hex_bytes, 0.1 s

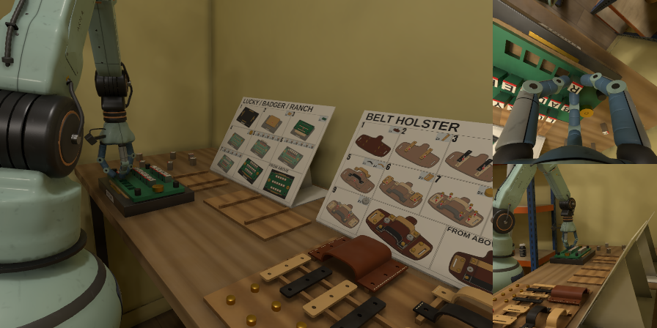R -359 276 854, 0 100 1, -62 -1 79, 20, tips 0 -17 146, 17 9 146, -16 8 147. Base. Camera 337, 1 27 96, 100 -3 0

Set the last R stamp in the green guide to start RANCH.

800800800800800800D6180080080080C804802800800800800800800
